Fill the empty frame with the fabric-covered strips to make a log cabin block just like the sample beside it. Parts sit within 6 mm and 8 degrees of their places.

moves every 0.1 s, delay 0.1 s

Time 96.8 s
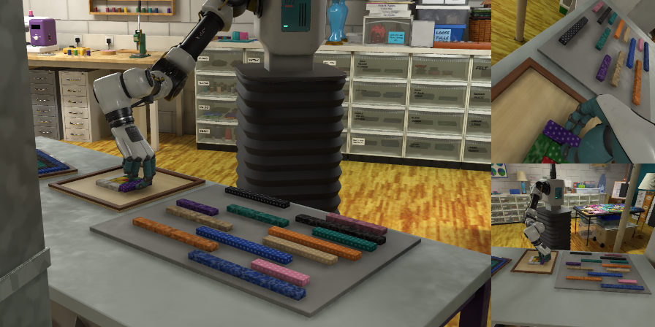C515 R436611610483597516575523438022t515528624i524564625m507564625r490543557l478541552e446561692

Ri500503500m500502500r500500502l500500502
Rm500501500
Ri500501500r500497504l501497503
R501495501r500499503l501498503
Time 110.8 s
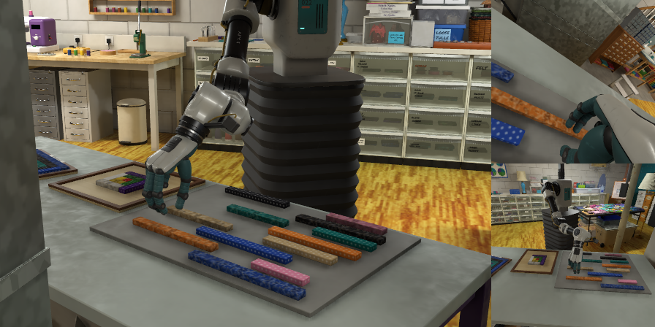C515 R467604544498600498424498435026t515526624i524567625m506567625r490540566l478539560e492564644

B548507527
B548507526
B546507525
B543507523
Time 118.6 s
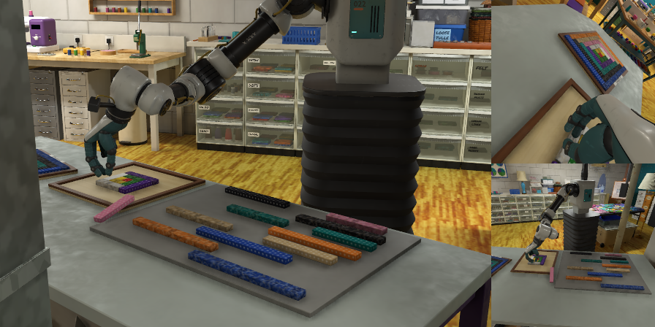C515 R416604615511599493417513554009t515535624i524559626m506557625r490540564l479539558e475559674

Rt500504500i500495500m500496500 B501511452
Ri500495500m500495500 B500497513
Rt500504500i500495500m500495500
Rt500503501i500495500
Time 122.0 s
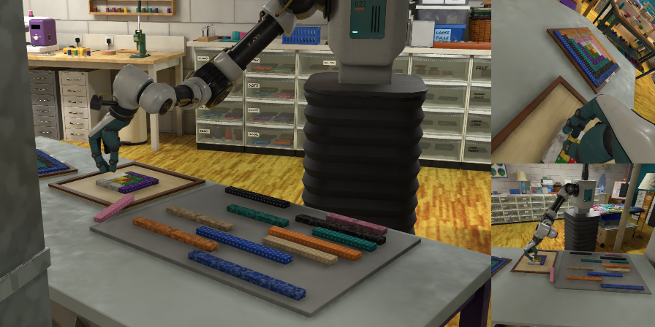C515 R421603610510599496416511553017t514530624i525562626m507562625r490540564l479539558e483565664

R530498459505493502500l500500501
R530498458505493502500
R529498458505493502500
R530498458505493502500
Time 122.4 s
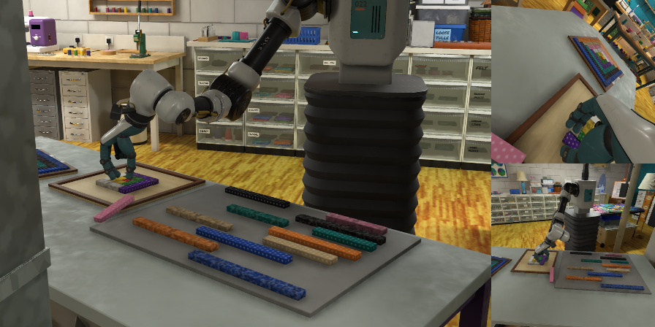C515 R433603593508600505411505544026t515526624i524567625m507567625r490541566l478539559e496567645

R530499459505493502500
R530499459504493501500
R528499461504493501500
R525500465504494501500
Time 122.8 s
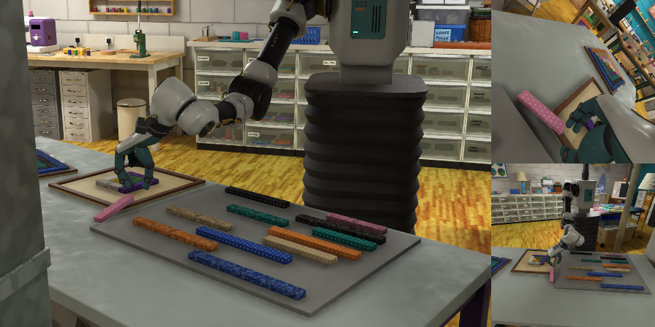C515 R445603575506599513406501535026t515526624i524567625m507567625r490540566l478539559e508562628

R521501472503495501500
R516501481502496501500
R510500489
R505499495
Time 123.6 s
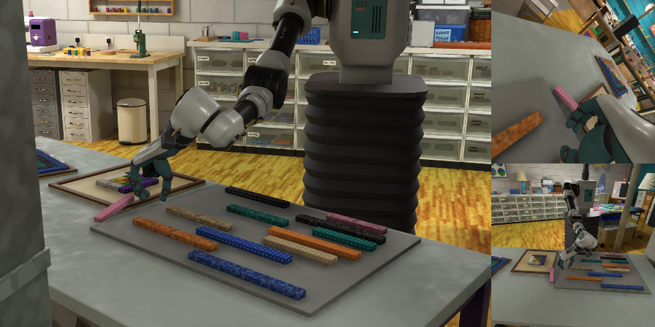C515 R453604564503598518404498529026t515526624i524567625m507567625r490540566l478539559e514556620

B508503489
B518506476
B529508463
B536510454
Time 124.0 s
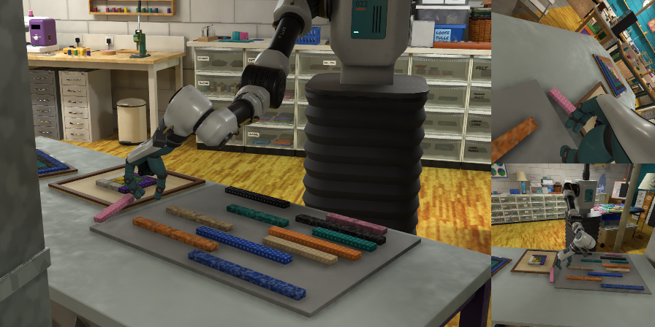C515 R448604566504598517406498535026t515526624i524567625m507567625r490540566l478539559e511555617

B539511450
B538511451
B533510458
B525507469
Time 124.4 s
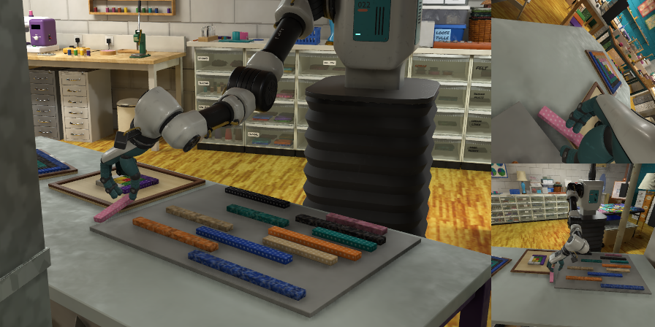C515 R436604567506598517411498546026t515526624i524567625m507567625r490540566l478539559e506555613

B514504482
hold
hold
hold
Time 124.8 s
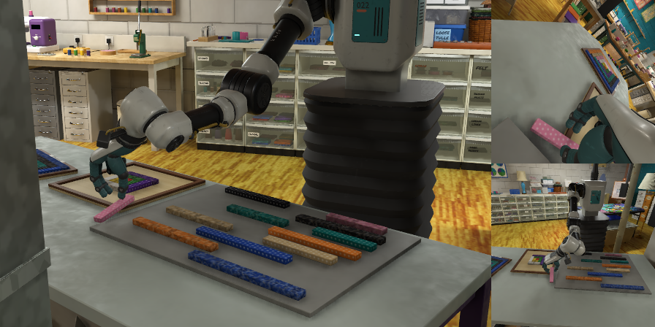C515 R431604570507598516413498550026t515526624i524567625m507567625r490540566l478539559e503556611

hold
hold
hold
hold
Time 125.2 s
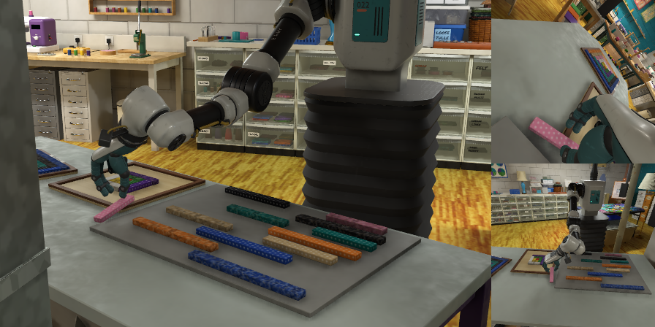C515 R432604570507598517413498550026t515526624i524567625m507567625r490540566l478539559e503555611

hold
hold
R500503501
R499508501
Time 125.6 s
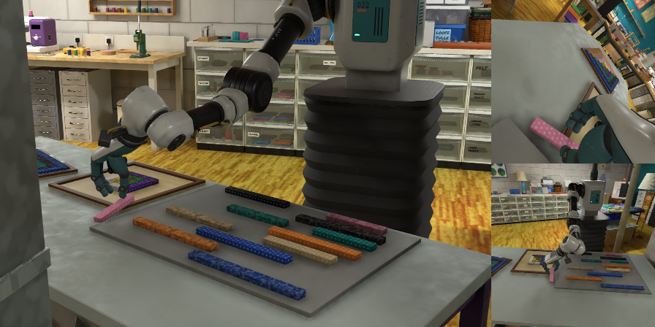C515 R431605570507598516413498550026t515526624i524567625m507567625r490540566l478539559e503555610

R499512501
R501513501
R502511501
R502507501
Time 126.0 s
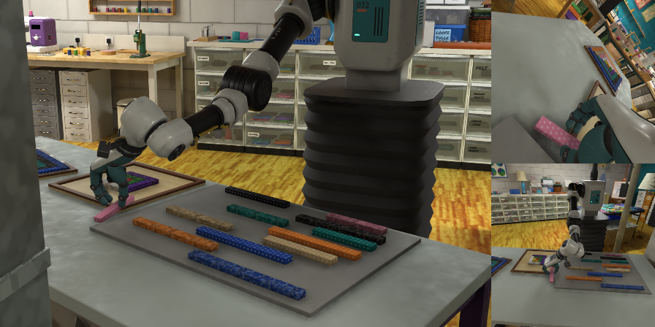C515 R431611570507598517413498550026t515526624i524567625m507567625r490540566l478539559e503555610

hold
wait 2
Rt500504500i500495500m500496500
hold
Rt500504500i500495500m500496500
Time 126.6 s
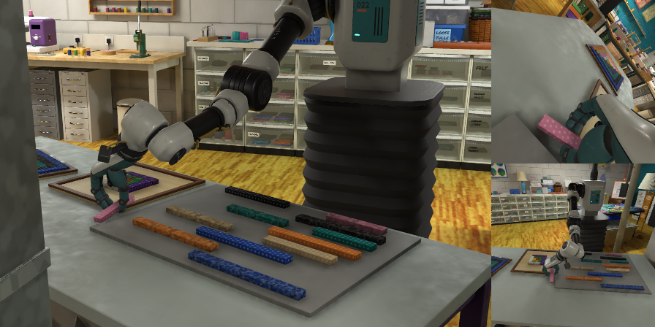C515 R431612570507598516413498550022t515528624i524565625m507565625r490540566l478539559e503555610

Rt500499500i500495500m500495500
Rt500501500i500499500m499500500
Rt500506499i500498499m499499499r500500499l500500499
Rt501509498r500500497l501500497
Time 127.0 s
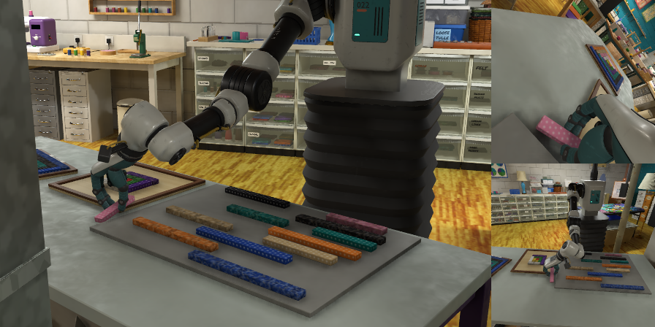C515 R431612570507598516413498550020t515527624i524562626m506563625r490540566l478539559e503555610

Rt501509498i499496499m500497499
R501496500t501507498m500496499r500500497l501501497
R501492500r500500497l501501497
R501488501
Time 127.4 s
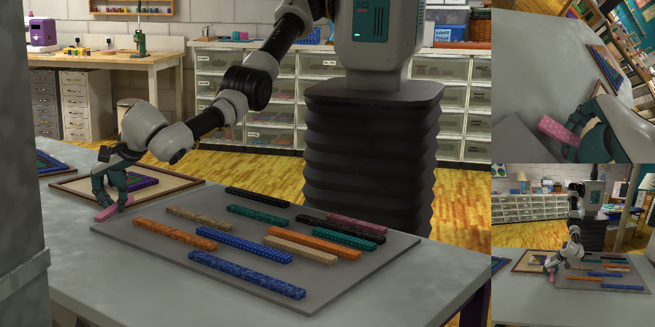C515 R431612570507598516413498550018t515530624i524563626m506563625r490540563l479539556e503554610

R502485501r500500497l500500498
R501484505
R499485511499501500500
R496489521498502500500r500501498l500501499
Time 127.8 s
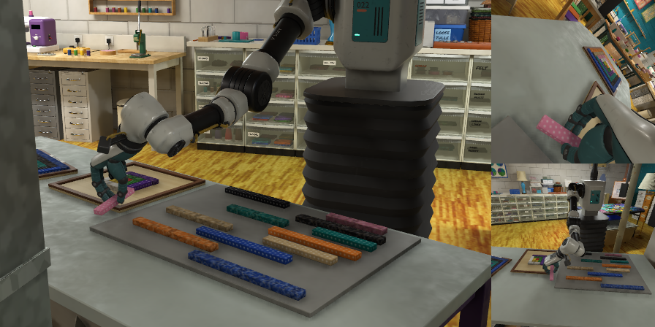C515 R431606571507598516413498550018t515529624i523562626m506563625r490540559l479540554e503557612

R493491532497503500500
R490493541496503500500
R489495547495504499500
R489496549495504499500
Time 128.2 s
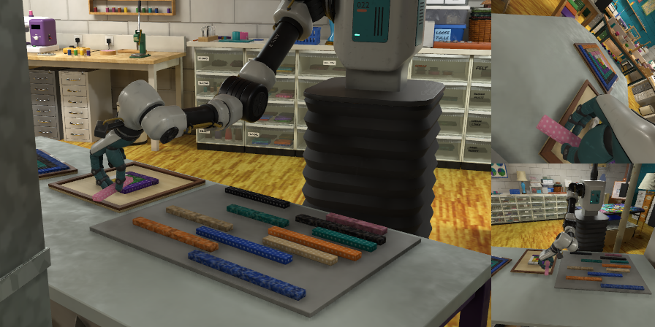C515 R427603585508599511416501554018t515529624i523562626m506563625r490541558l478541553e498566628

R489497549495504499500
R488498549495504500500
R488498550495504500500
R488498551495504499500
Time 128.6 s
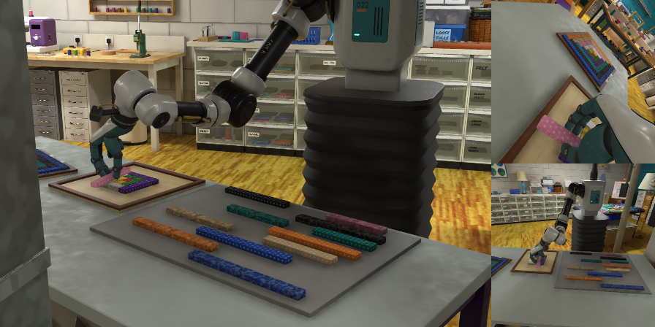C515 R422603605509600503419506558018t515529624i523562626m506563625r490541558l478541553e491570650

R488499551495504499500
R489502547495504499500
R491505541495504499500
R494506532
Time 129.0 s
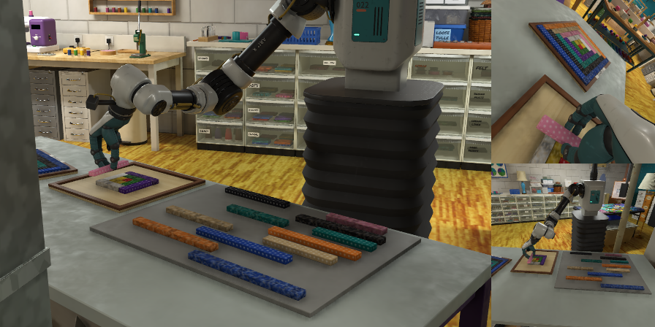C515 R416604625510599495422511562018t515529624i523562626m506563625r490541558l478541553e482562677

R496507522498502500500
R498505512
R499502505
R500499501500500500500
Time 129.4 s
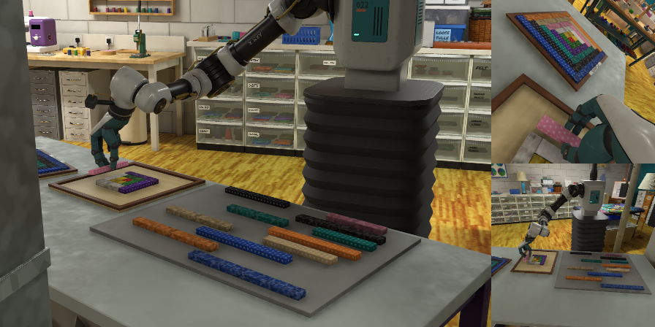C515 R415607633510599492424513564018t515529624i523562626m506563625r490541558l478541553e480557685

hold
Rt500507499r500501499
hold
hold
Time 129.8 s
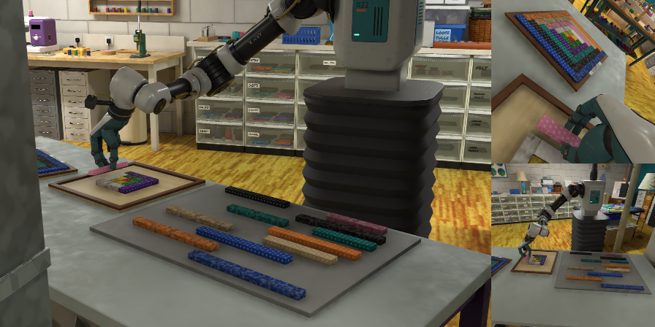C515 R414607633510599492424513564018t515529624i523562626m506562625r490542557l478541553e480557686

R501499499
hold
hold
hold
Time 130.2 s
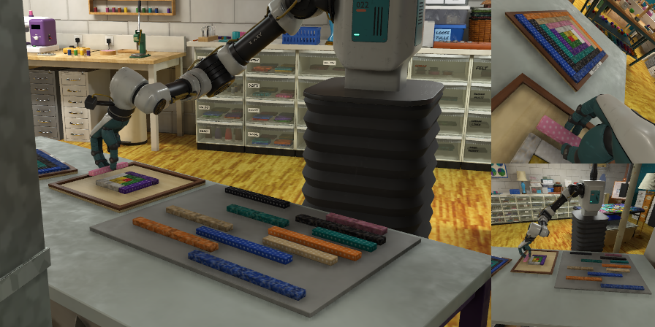C515 R414608633510599492424513564018t515529624i523562626m506563625r490542557l478541553e480557685

R500503500497501497500
R499507501495502494500
R501507500495502494500
R503504498497501496500
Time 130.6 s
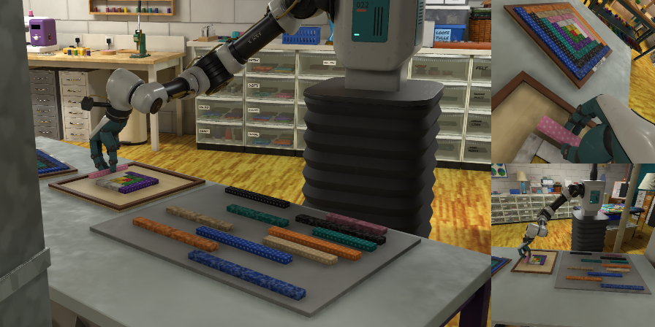C515 R414610633516598486426521564018t515529624i523562626m506563625r490542557l478541553e479556686

R504501497498500498500
R504500497
hold
R501500500
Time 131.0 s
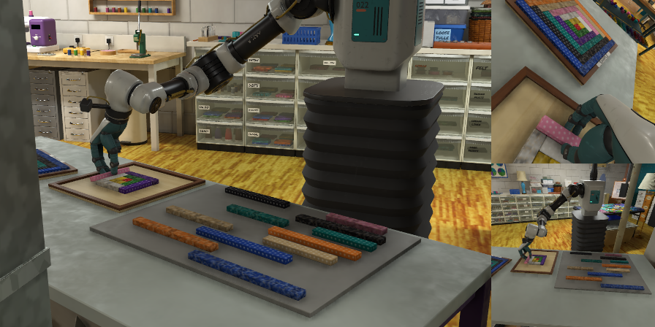C515 R415611632518597484427524564018t515529624i523562626m506563625r490542557l478541553e479556686

R500499501
hold
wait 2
Rt500503499i500498499m500499499
Rt500501500i500499500m500499500
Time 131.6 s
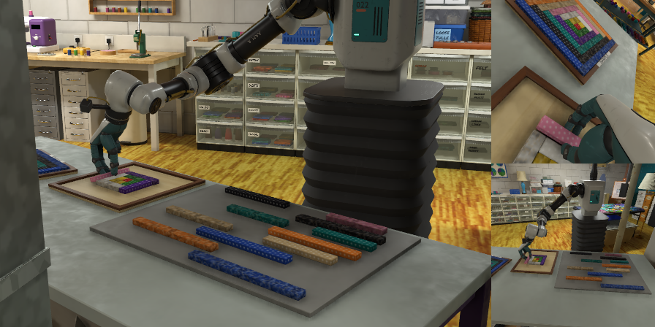C515 R415611632518597484427524564018t515529624i523562626m506563625r490542557l478541553e479556686

Rt500498500i500502500m500502500
Rt500496500i500504500m500504500
Ri500504500
Rt500499500i500504500r500499502l500500501
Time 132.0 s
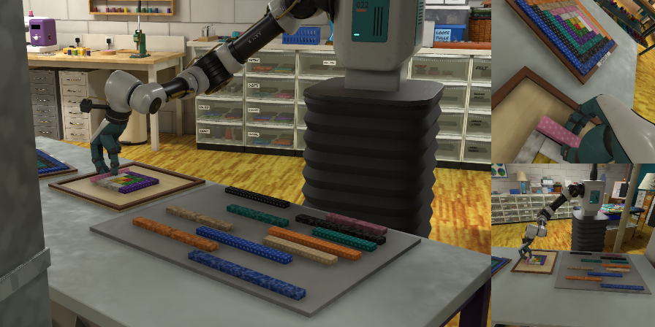C515 R415611632518597484427524564022t515527625i524564626m506565625r490542557l478541553e479556686

Ri500502500r500499504
Rl501498503
R501495500l501497503
R501489500r500500502l501498503
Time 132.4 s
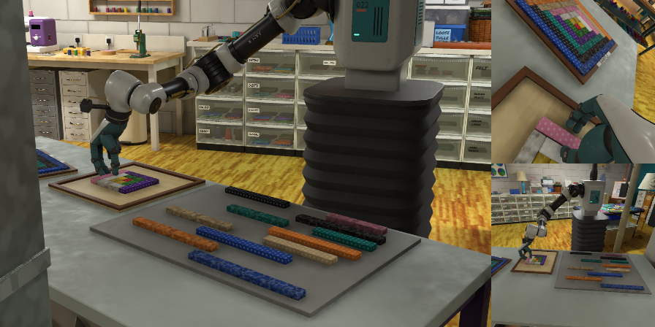C515 R415611632518597484427524564026t515526625i524568626m506567625r490541560l478540554e479556686

R504485497500499500500r500500502l500500502
R508484492501496501500r500500502l500500502
R514485485501493502500r500500502
R520487478500489503500r500500502l500500501
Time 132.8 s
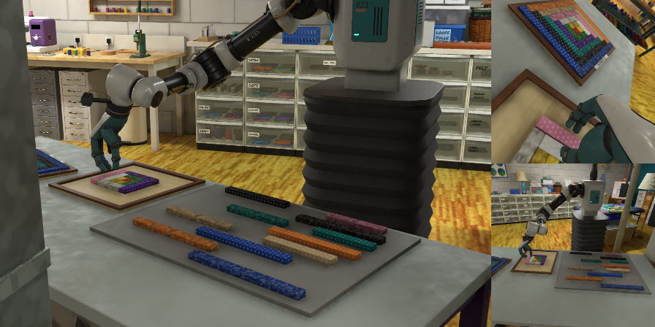C515 R416607631518597485425523562026t515526625i524568626m506567625r490541563l479538557e477553687

R525491471500486503500r500500502l500501501
R529495467501484504500
R532497464501483505500r500499501l500501501
R532498464501483505500
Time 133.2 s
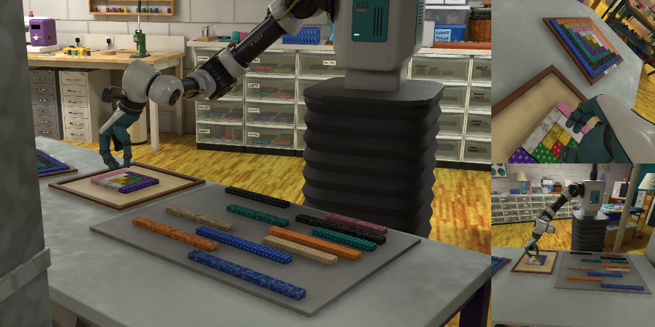C515 R427603618515598490412518544026t515526625i524568626m506567625r490541565l478539559e486565680

R531498464501483504500
R531498464501482504500
R532499465501482505500
R532499465500483505500
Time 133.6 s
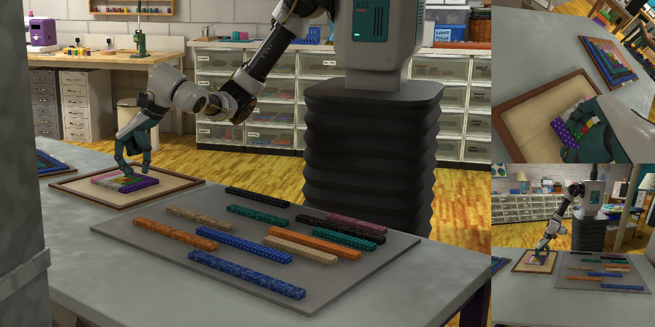C515 R438603605511599494404512524026t515526625i524568626m506567625r490540566l478539559e496575669

R532499465500483504500
R531499465501483504500
R532499465501482505500
R532500465501482505500
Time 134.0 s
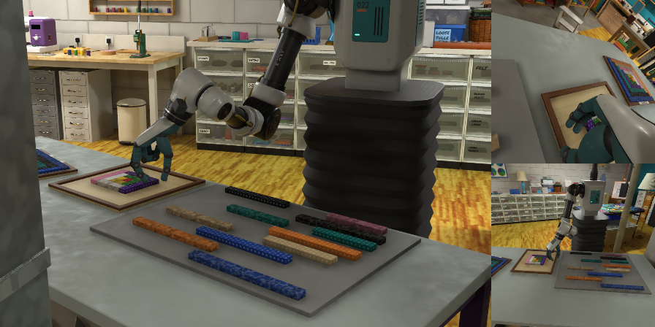C515 R453603589505600498400505497026t515526625i524568626m506567625r490540566l478539559e517584653

R530500468500484504500
R526501472500486504500
R521501478500489503500
R516501484500492502500
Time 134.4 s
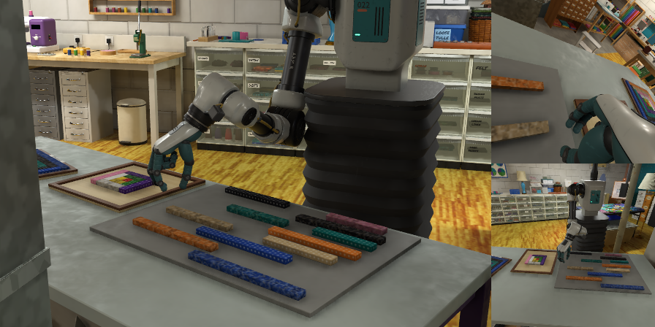C515 R464604576499600499403499474026t515526625i524568626m506567625r490540566l478539559e531585644

R509500491500495501500
R504500496
hold
hold
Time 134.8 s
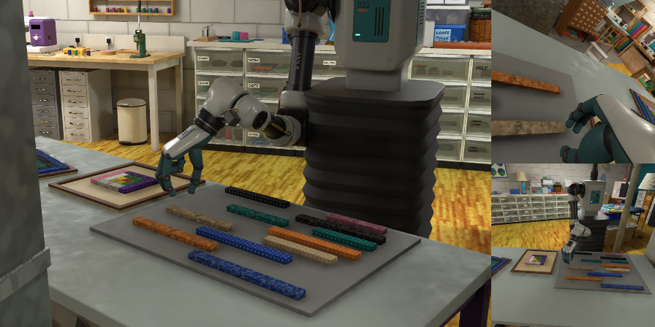C515 R467604573498600499405498469026t515526625i524568626m506567625r490540566l478539559e533585643

hold
B499501503
B495505513
B489509527
B483514541
